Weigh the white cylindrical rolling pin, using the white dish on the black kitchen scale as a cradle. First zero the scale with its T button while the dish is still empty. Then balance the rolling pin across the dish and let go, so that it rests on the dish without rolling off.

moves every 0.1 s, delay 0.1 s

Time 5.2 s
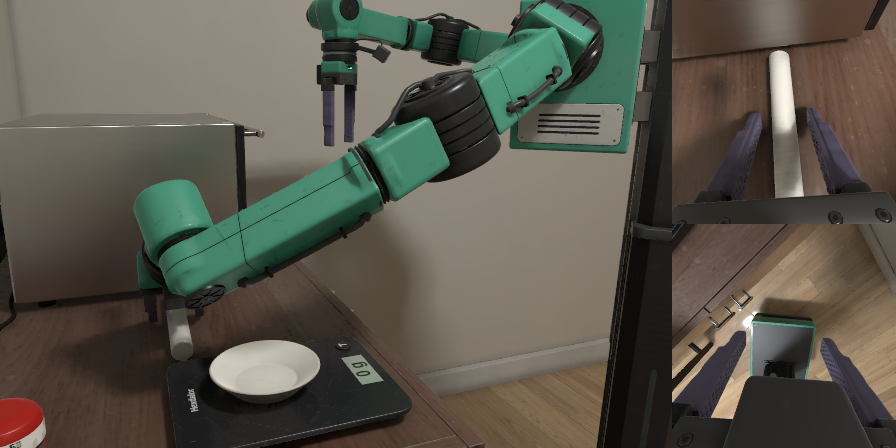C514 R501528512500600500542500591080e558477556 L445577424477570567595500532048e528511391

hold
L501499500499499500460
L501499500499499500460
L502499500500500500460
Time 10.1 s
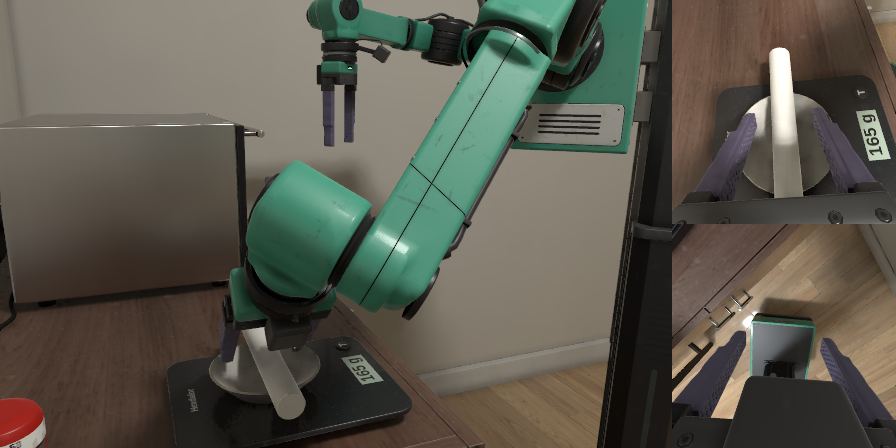C514 R501528512500600500542500591080e558478556 L480567379477571566594500533060e545483375

L503492496
L505486490
L506476486
L507467485
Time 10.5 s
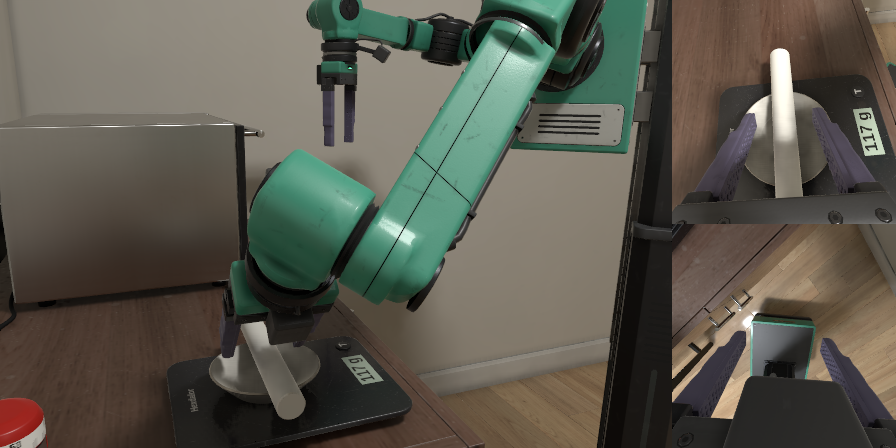C514 R501528512500600500542500591080e558478556 L481564377477571566594500533060e545482375

L506460488
L504458492
L503466495
L503477497
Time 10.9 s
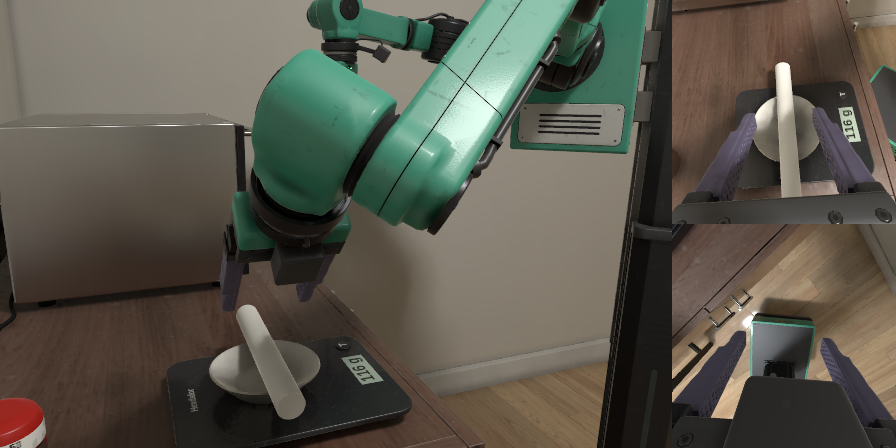C514 R502528512500600500542500591080e558478556 L483548371477572566594500533060e548474375

L502488499
hold
hold
hold
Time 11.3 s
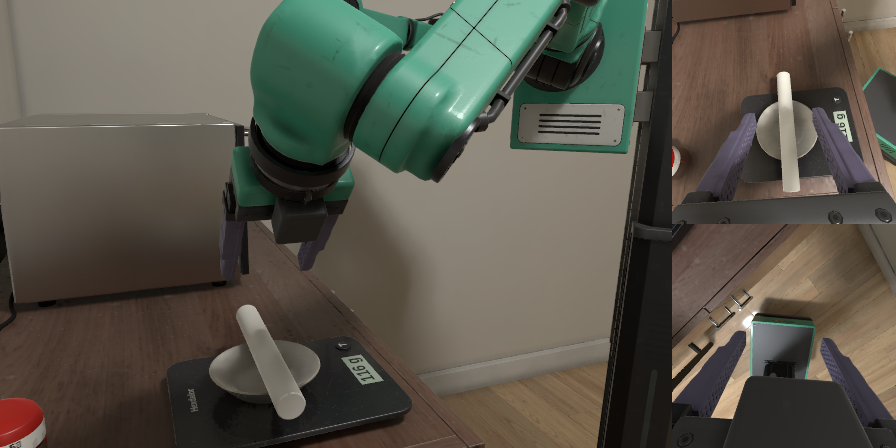C514 R501528512500600500542500591080e558478556 L483542370477572566594500533060e549471375

hold
hold
hold
hold
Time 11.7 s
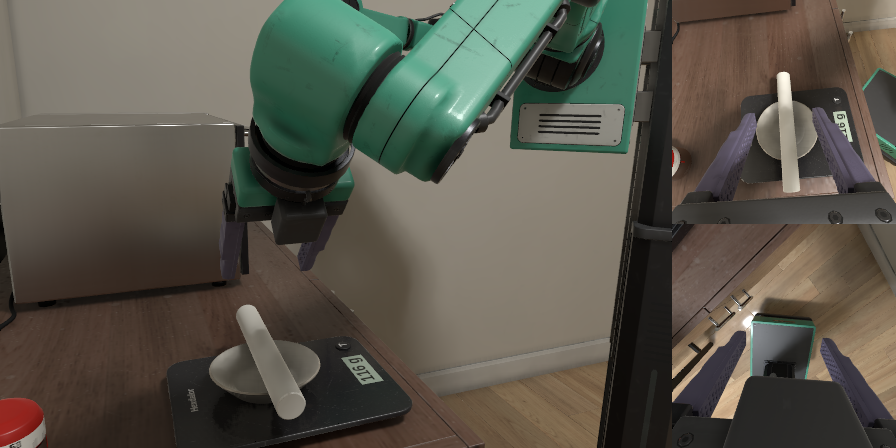C514 R501528512500600500542500591080e558478556 L483542370477571566594500533060e549471375

hold
hold
